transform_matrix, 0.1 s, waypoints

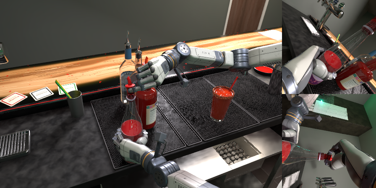R 586 103 314, 76 54 -36, -46 84 30, 5, tips 15 33 124, 16 61 125, 6 45 62, -10 43 56, -22 41 51. L 588 104 126, 37 -90 -23, -92 -38 0, 70, tips 15 -7 125, 21 -93 126, 4 -91 125, -12 -93 122, -28 -91 108. Camera 332 622 682, 33 -76 -56, -92 -39 0
right matrix: -0.466 -0.457 0.757 0.586 0.058 0.839 0.542 0.103 -0.883 0.296 -0.365 0.314; gripper: 0.005; thumb: 0.015 0.033 0.124; index: 0.016 0.061 0.125; middle: 0.006 0.045 0.062; ring: -0.010 0.043 0.056; little: -0.022 0.041 0.051
left matrix: 0.089 -0.923 0.373 0.588 -0.215 -0.384 -0.898 0.104 0.973 -0.001 -0.232 0.126; gripper: 0.070; thumb: 0.015 -0.007 0.125; index: 0.021 -0.093 0.126; middle: 0.004 -0.091 0.125; ring: -0.012 -0.093 0.122; little: -0.028 -0.091 0.108

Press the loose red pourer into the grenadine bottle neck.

right matrix: -0.423 -0.470 0.775 0.585 -0.021 0.860 0.510 0.104 -0.906 0.199 -0.374 0.312; gripper: 0.000; thumb: 0.018 0.048 0.119; index: 0.019 0.045 0.119; ring: -0.011 0.042 0.057; little: -0.021 0.041 0.052
left matrix: 0.090 -0.924 0.373 0.588 -0.214 -0.384 -0.898 0.105 0.973 0.001 -0.232 0.126; gripper: 0.055; thumb: 0.014 -0.021 0.124; index: 0.020 -0.092 0.126; middle: 0.005 -0.084 0.124; ring: -0.013 -0.087 0.122; little: -0.027 -0.090 0.109
